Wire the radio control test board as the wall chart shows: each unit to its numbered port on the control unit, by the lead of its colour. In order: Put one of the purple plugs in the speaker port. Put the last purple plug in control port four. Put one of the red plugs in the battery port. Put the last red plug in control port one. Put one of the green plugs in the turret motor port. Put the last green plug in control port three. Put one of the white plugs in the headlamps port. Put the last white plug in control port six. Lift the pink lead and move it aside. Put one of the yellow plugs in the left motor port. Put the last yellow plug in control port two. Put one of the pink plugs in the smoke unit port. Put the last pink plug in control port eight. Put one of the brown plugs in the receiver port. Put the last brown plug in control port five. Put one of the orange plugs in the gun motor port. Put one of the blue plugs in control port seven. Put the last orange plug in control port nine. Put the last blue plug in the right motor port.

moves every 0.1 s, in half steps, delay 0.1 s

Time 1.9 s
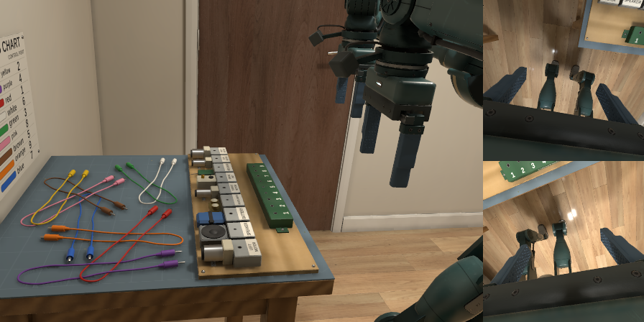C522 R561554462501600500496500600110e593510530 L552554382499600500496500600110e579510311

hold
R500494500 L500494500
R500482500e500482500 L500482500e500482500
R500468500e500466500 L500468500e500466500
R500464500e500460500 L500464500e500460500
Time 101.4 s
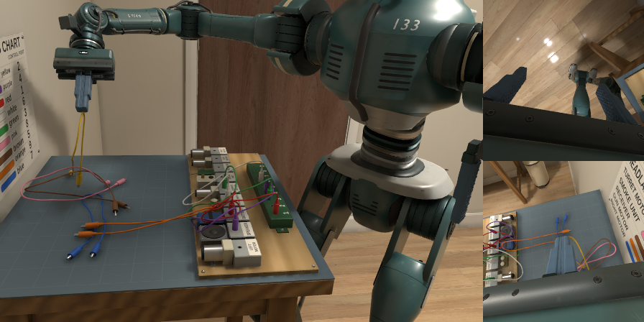C522 R426557442511571430401500485000e468518539 L576557342499600500428500570110e650515349

R495486501
R488470505
R480456507
R477450508
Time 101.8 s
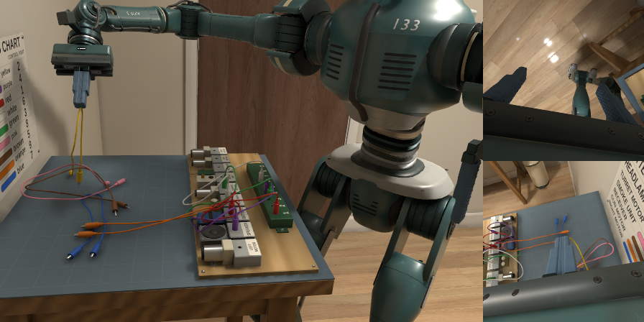C522 R424554442511571430401500485000e468517539 L576557342499600500428500570110e650515349

R476446509
R477448508
R481458505
R488474505
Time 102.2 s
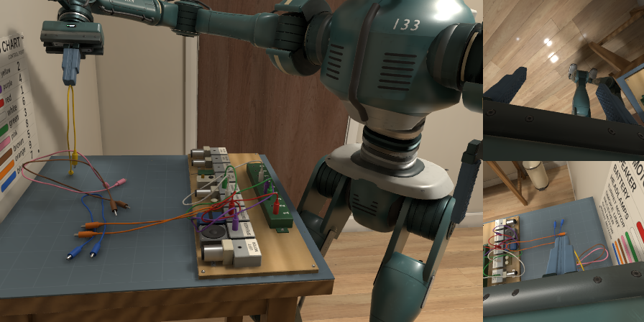C522 R419543444511570430401500485000e466515536 L576557342499600500428500570110e650515349

R495486501
hold
R500500500
hold
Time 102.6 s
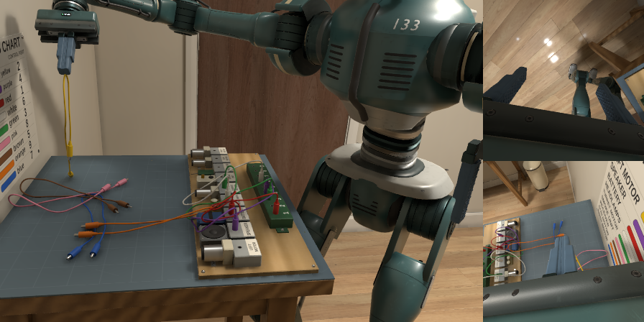C522 R418539445511571430401500485000e465515535 L576557342499600500428500570110e650515349

hold
hold
hold
hold
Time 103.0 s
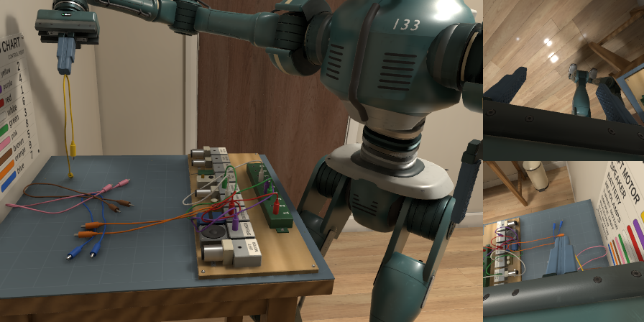C522 R418539445511571430401500485000e465515535 L576557342499600500428500570110e650515349

hold
hold
hold
hold
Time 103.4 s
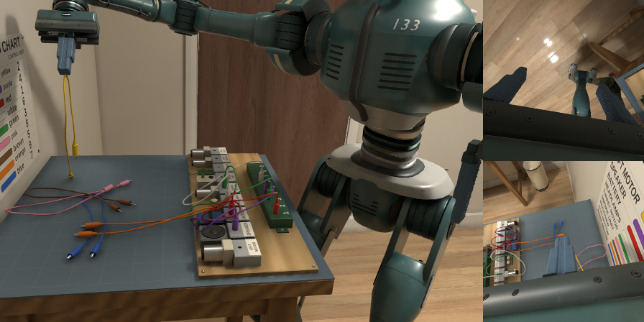C522 R418539445511571430401500485000e465515535 L576557342499600500428500570110e650515349

hold
hold
hold
hold
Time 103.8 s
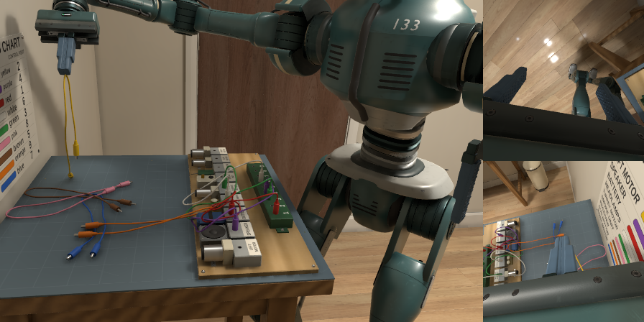C522 R418539445511571430401500485000e465515535 L576557342499600500428500570110e650515349

hold
R517504503
R539510509
R564518516
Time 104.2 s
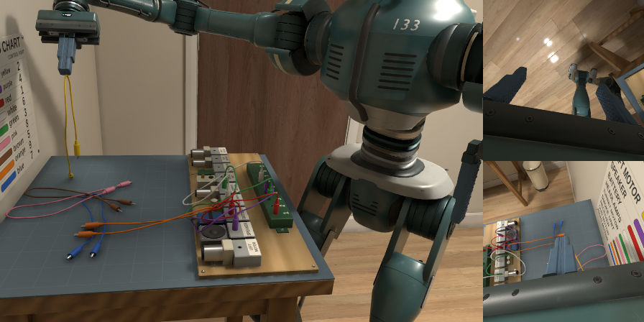C522 R419539445511571430401500485000e466515536 L576557342499600500428500570110e650515349

R584524523
R590534529
R588544532500500500500
R576554537e554522554
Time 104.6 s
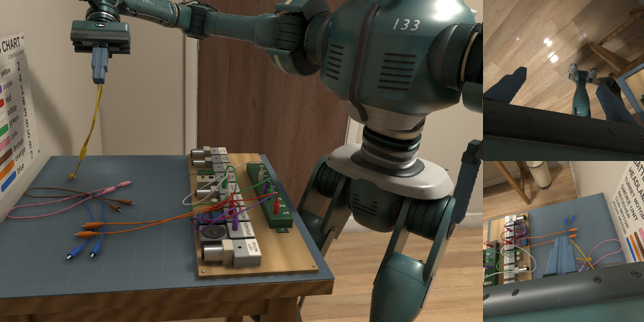C522 R435544449511570430401500485000e474518548 L576557342499600500428500570110e650515349

R563562539e552524551 Le503496499
R548568541
R538570545
R525572549
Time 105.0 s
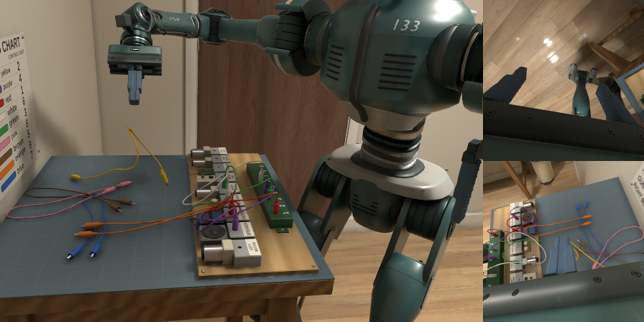C522 R449557458510570430401500485000e486523559 L576557342499600500428500570110e650515349

R511542532
R503514511
hold
R500500500500500500500
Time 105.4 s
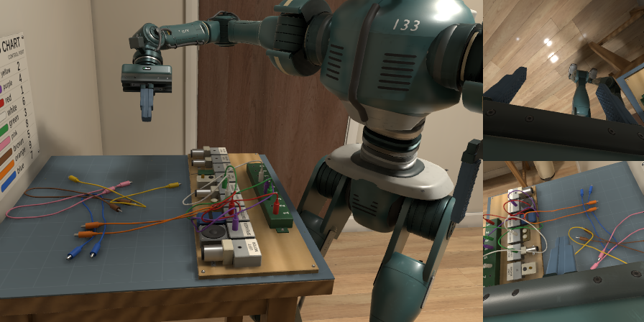C522 R452566465511570430401500485000e492524564 L576557342499600500428500570110e650515349

hold
hold
hold
hold
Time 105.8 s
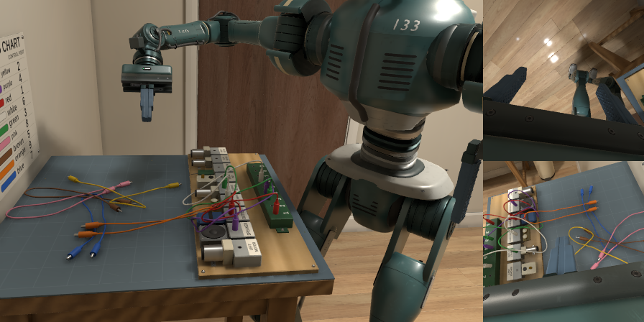C522 R452566465511570430401500485000e492524564 L576557342499600500428500570110e650515349

hold
hold
R498500499501494510526
R497502501506484522500
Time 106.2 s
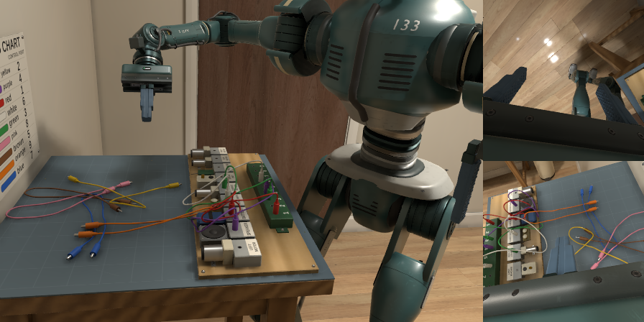C522 R452566465511570430401500485000e492524564 L576557342499600500428500570110e650515349

R492504502510470538500
R486506504514458552500
R479508504516450560500
R475510507520444562500
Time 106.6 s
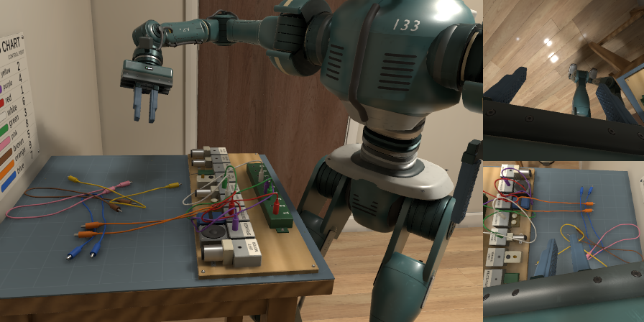C522 R450567465505577436409477465025e490523563 L576557342499600500428500570110e650515349

R473512507523442560500
R470512508526440559500
R467514509528438555500
R467514509530436552500
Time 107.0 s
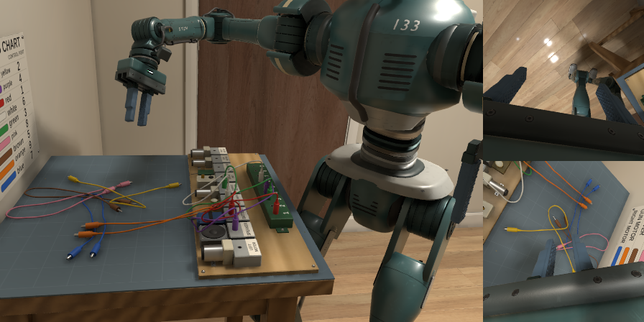C522 R445570466494586449450453427026e487522560 L576557342499600500428500570110e650515349

R465514508532434549500
R465516508536434546500
R465516508539434541500
R465516508540432539500
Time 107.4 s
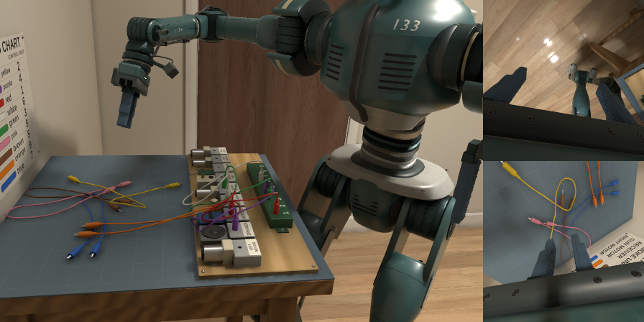C522 R438573468483592464507465407026e481520556 L576557342499600500428500570110e650515349

R464516509540430535500
R464518509544430532500
R463520508547432527500
R463520508547432523500
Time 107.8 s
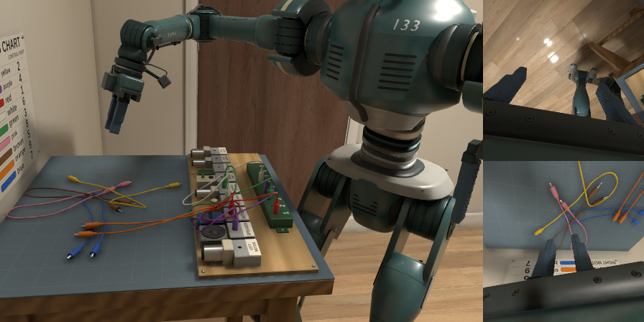C522 R430576470473594481559501419026e476520550 L576557342499600500428500570110e650515349

R463520508549432519500
R464520509550432517500e475494467 Le499500502
R464522509554430515500e474494464
R463520508554432510500e475498463
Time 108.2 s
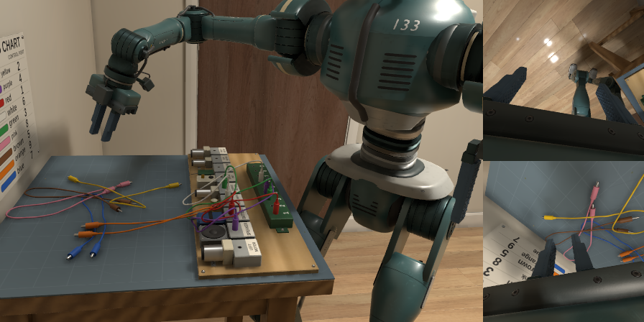C522 R422581472464593499587533464026e470520543 L576557342499600500428500570110e650515349

R464526509557434505500e475502460
R464526509559434502500e474500457
R464528509561434498500e475500455
R465528508561438494500e477502452
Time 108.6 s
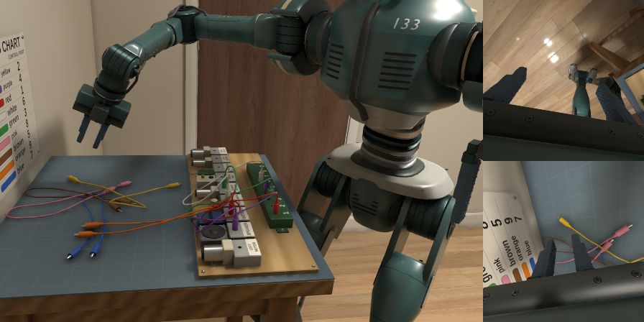C522 R415586474455588516588540525026e465520534 L576557342499600500428500570110e650515349

R465532508561440491500e477502448
R468534507557446489500
R474536506545458489500
R482536503530472492500
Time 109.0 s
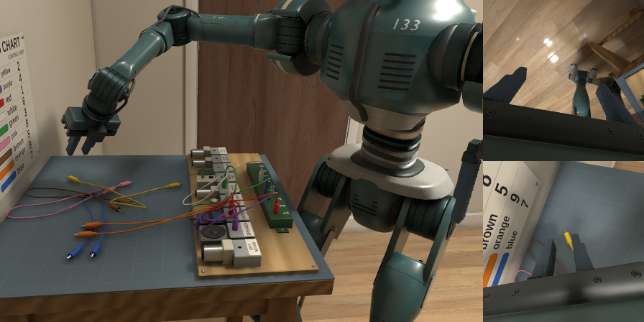C522 R407593475449580533568513572026e460520523 L576557342499600500428500570110e650515349

R490528501514486496500
R497518501
R499508502500500500500
hold
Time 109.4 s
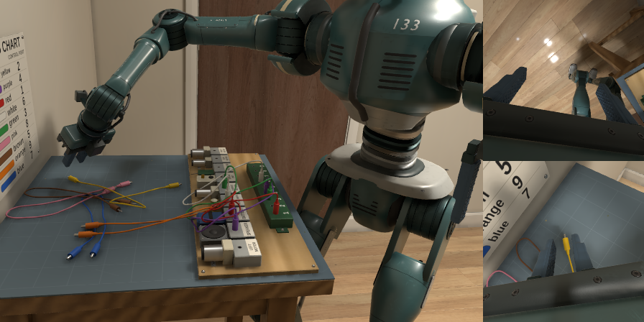C522 R405599476448577537558500582026e459522519 L576557342499600500428500570110e650515349

R500500500
hold
R500502500500500500495
R501516498
R501530498
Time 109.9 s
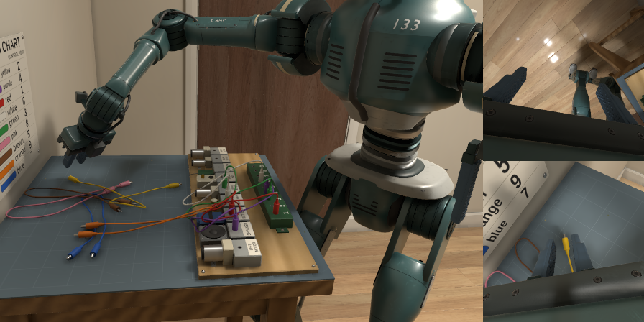C522 R405599476448577537558500582022e459522518 L576557342499600500428500570110e650515349

R501542498
R501544498
R500536500
R500520500
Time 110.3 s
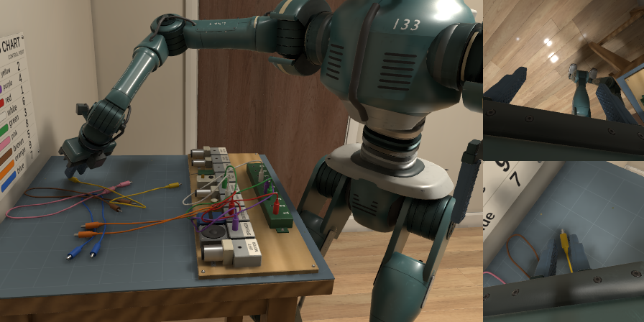C522 R405607476448577537558500582021e458525515 L576557342499600500428500570110e650515349

R500508500
R500502500500500500479
hold
hold
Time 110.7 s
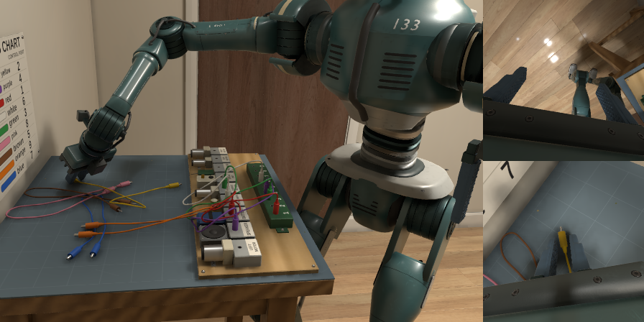C522 R405610476448577537558500582016e458526514 L576557342499600500428500570110e650515349

hold
R500498500
R500490500
R502478497
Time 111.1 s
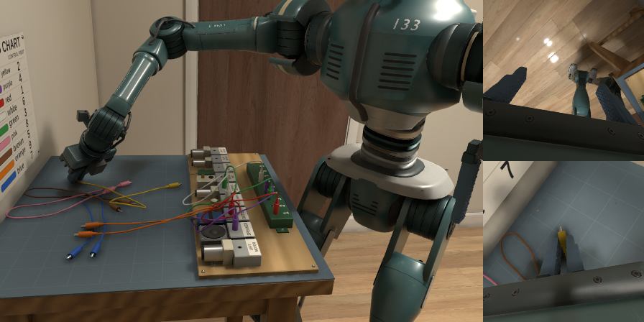C522 R405610476448577537558500582010e458526514 L576557342499600500428500570110e650515349

R511458488501500498500
R527440477501498494500
R549430455503496479500
R571430437506492462500
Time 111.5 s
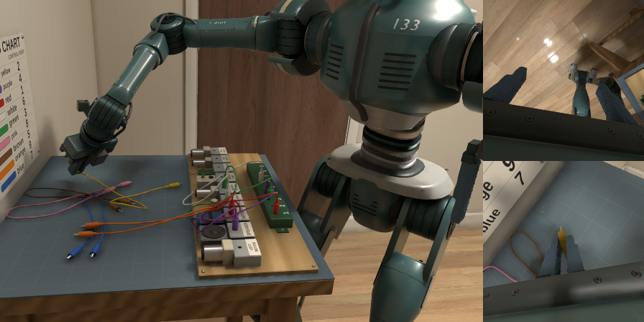C522 R408601473449578537557499582010e458523516 L576557342499600500428500570110e650515349

R584440424506488450500e491468456 Le502500501
R588452419503486444500
R590460416502486441500
R593466415500484440500
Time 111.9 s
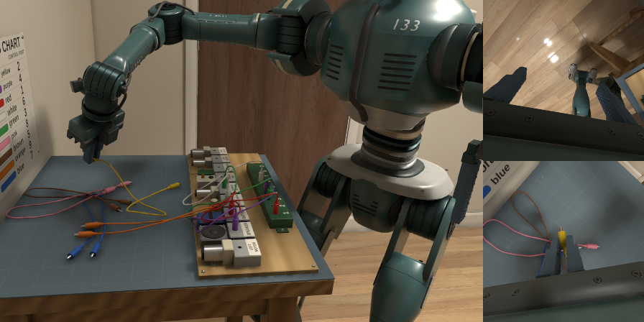C522 R424589459473589537547479586010e457517509 L576557342499600500428500570110e650515349

R594472413496484440500
R595478416490484441500
R595484416487484442500
R596488414485484443500
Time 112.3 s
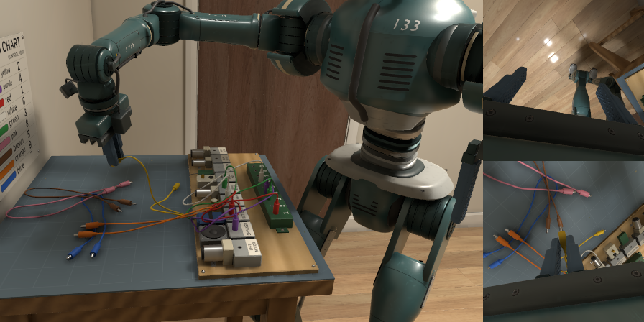C522 R444582441509594533524466591010e456517495 L576557342499600500428500570110e650515349

R596492414482484443500
R595498416479484444500
R596504417475486447500e513534441
R596508417474488448500
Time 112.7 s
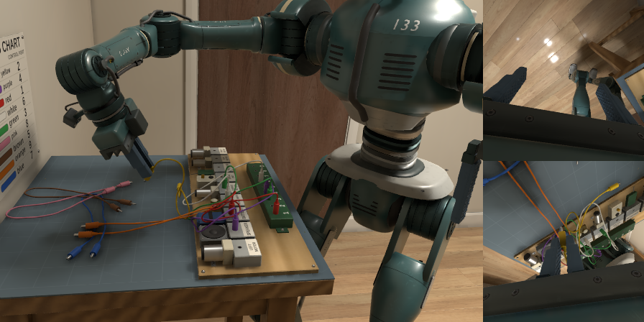C522 R464580423544586525500472596010e458523482 L576557342499600500428500570110e650515349

R597516420472492452500
R597526424472494456500
R584536438480496470500
R568540454488498484500
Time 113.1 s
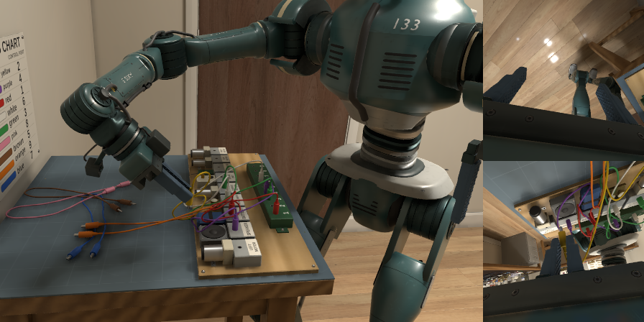C522 R485584406571569514486494599010e462533471 L576557342499600500428500570110e650515349

R546538473
R526530487
R512520495500500500500
R507514500
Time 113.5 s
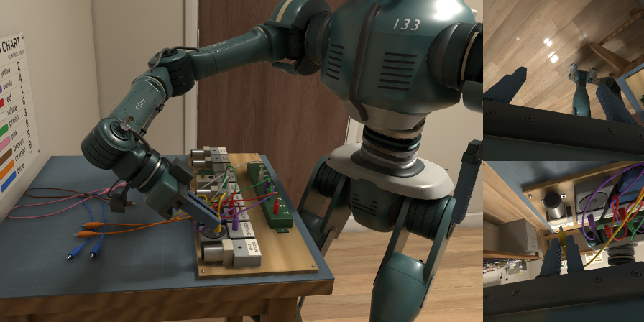C522 R496591399576564511485500599010e466540466 L576557342499600500428500570110e650515349

hold
hold
hold
hold
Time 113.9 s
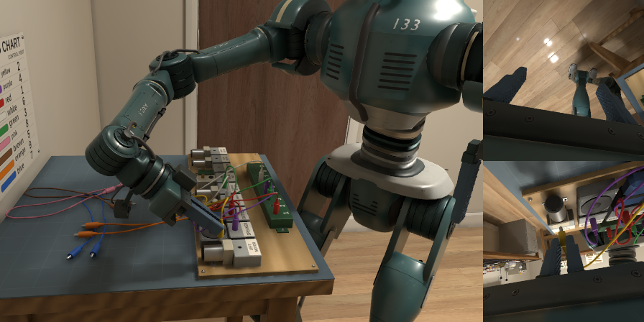C522 R497593399576564512485500599010e467541466 L576557342499600500428500570110e650515349

R512500500
R522502501
R530504504501500498500
R532506505
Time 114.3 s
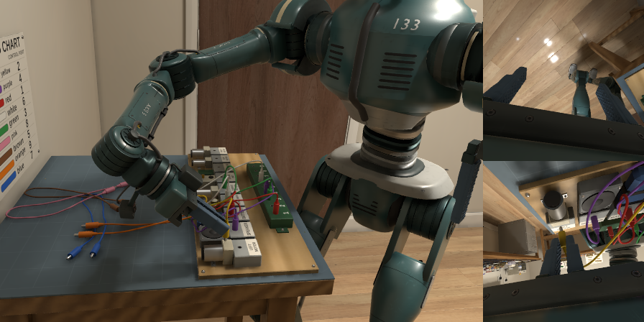C522 R500593399576564512485500599010e467541466 L576557342499600500428500570110e650515349

R530510504501500498500
R522514501
R512512500
R504510500
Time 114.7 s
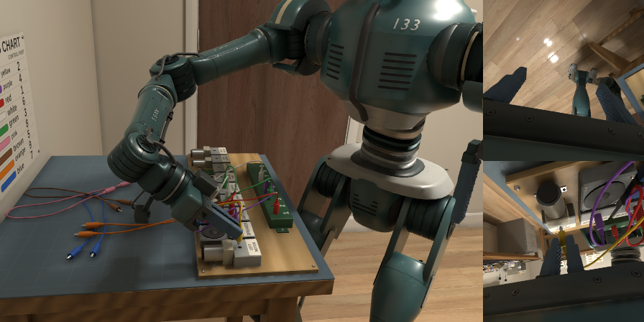C522 R506595400576563512485499599010e467543467 L576557342499600500428500570110e650515349

R500514500
R500518500
R498520499
R498522499
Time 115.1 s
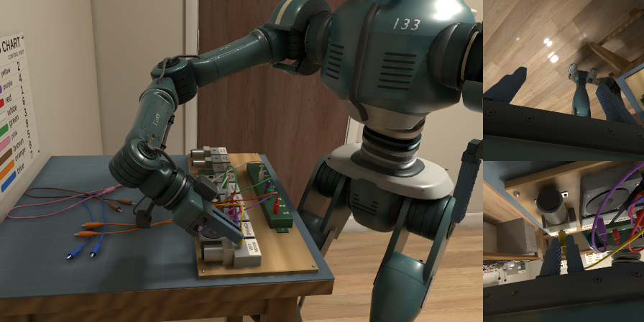C522 R506597400577563512485500599010e467544467 L576557342499600500428500570110e650515349

R500520500
hold
R499504502
R499498502
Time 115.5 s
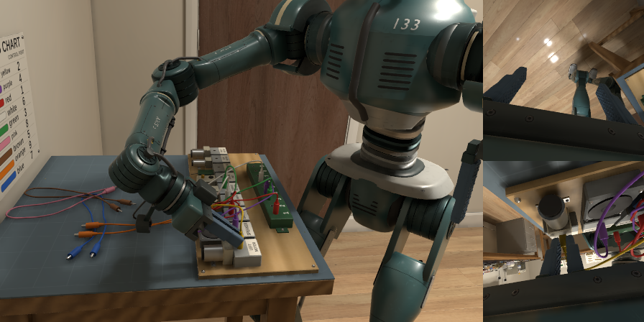C522 R506599400577563512485500599010e468545467 L576557342499600500428500570110e650515349

hold
hold
R498498499500500500510
R498498499500500500507
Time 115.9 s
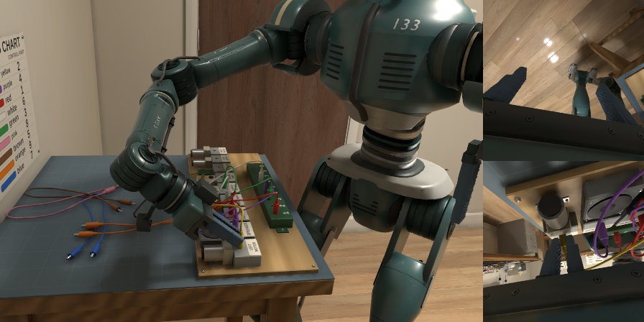C522 R506599400576564512485500599010e468545467 L576557342499600500428500570110e650515349

R500498500
hold
R498498499
R491494499
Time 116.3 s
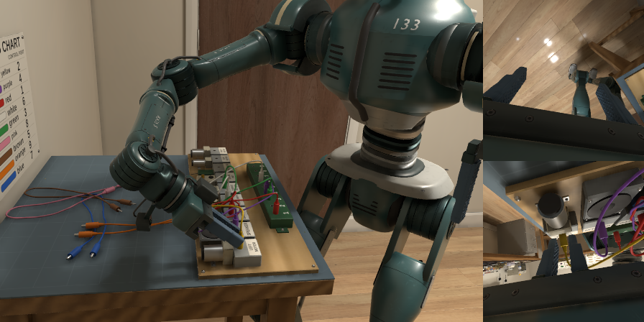C522 R506599400576564512485500599017e468545467 L576557342499600500428500570110e650515349

R485486498
R472476496
R463464497502500501500e492472493
R460442514511502504500
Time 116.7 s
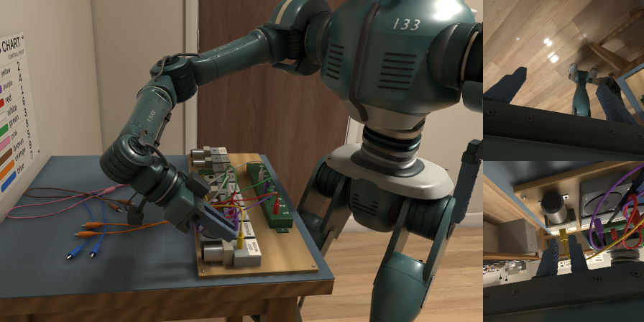C522 R501595399576564512485500599017e467543467 L576557342499600500428500570110e650515349

R463426536522506510509
R465434561540512523500
R466456579556518535500
R466476587563522543500
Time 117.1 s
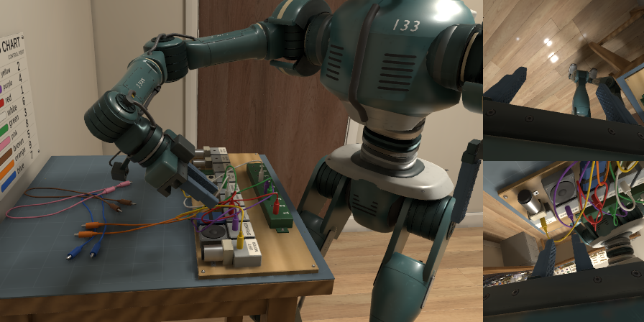C522 R493582408569569521493477597026e463533471 L576557342499600500428500570110e650515349

R467488589563524548500
R469498590558526552500e488452525
R469506593555526557500
R470512591550526561500
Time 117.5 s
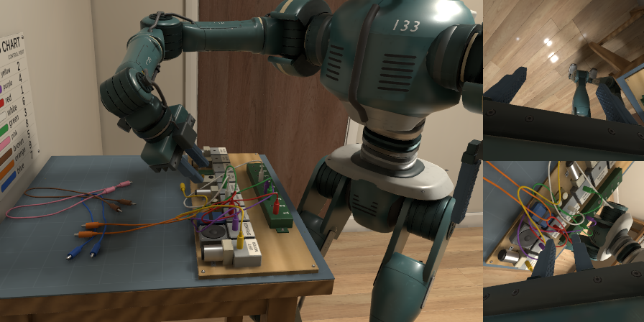C522 R486580428548577543525441577026e459523478 L576557342499600500428500570110e650515349

R471516590546528564500e495468525
R471520590541528565500e498456520
R471524590536528569500e500456516
R472528588532526572500
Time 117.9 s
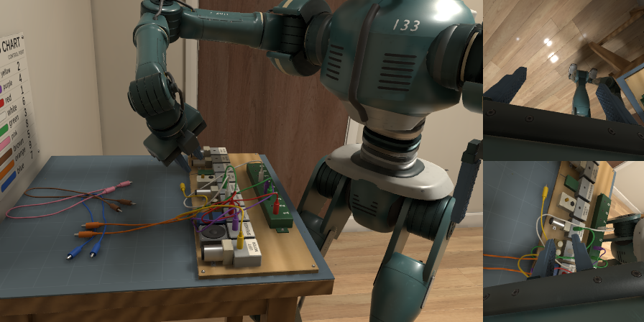C522 R479583447521577561567443548026e458514483 L576557342499600500428500570110e650515349

R473534586527524573500
R475540583520524574500
R479544573514520568500e497514505
R484544555509514552500e497522501
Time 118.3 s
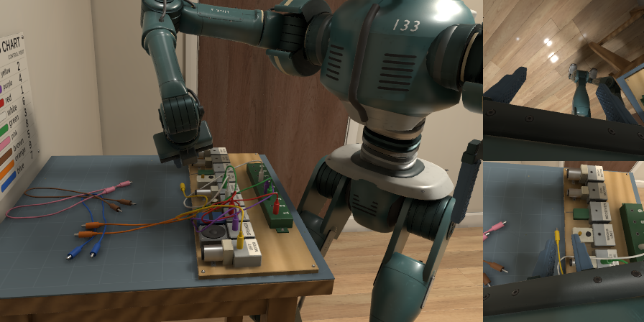C522 R474591465494569572595481526026e458511486 L576557342499600500428500570110e650515349

R488540537504508533500
R494528518
R499518506
R499510502500500500500
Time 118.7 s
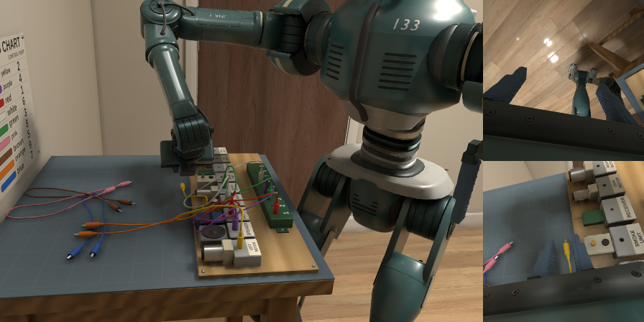C522 R472598472484565575598500521026e457515486 L576557342499600500428500570110e650515349

hold
R500500500
hold
R500502500500500500489
R500514500
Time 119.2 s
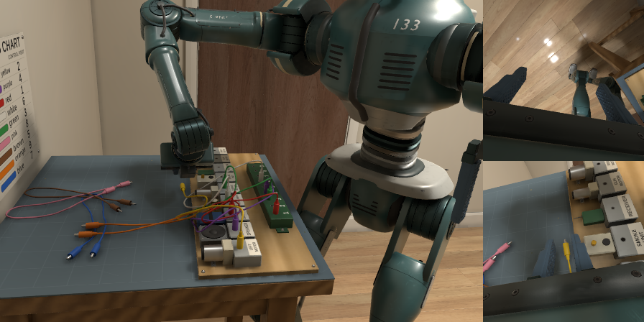C522 R472599472484564575598500521026e457516486 L576557342499600500428500570110e650515349

R498530499
R497542501
R499544502
R500534500
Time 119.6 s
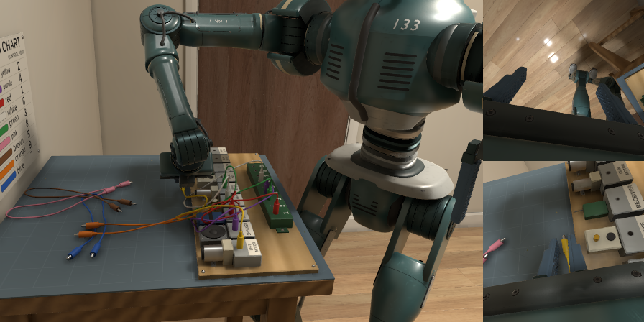C522 R471605472484564575598500521015e458519484 L576557342499600500428500570110e650515349

R500520500
R500508500
R500502500500502500485
hold
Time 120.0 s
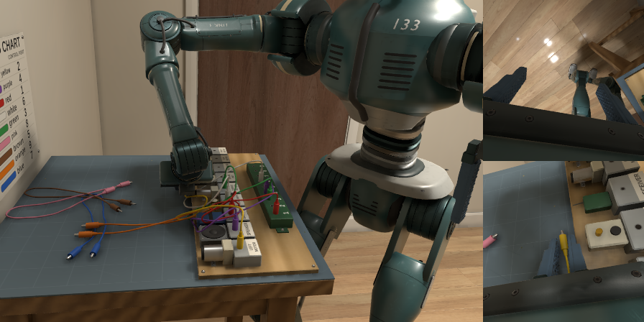C522 R471609472484564575598500521015e458522483 L576557342499600500428500570110e650515349

R500500500500500500500
hold
R500498500
R500490500
R503478499
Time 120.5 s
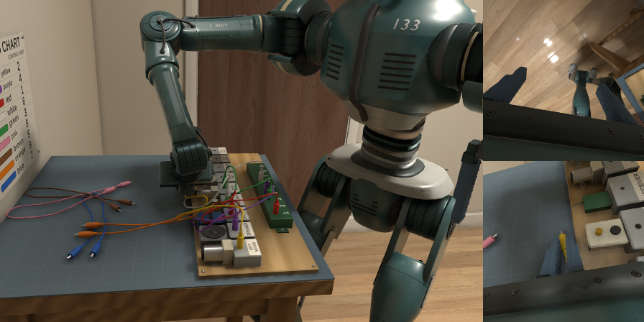C522 R471609472484564575598500521010e458523483 L576557342499600500428500570110e650515349

R506452497
R510428490500498493500
R523406481494492474500
R535398472490484453500
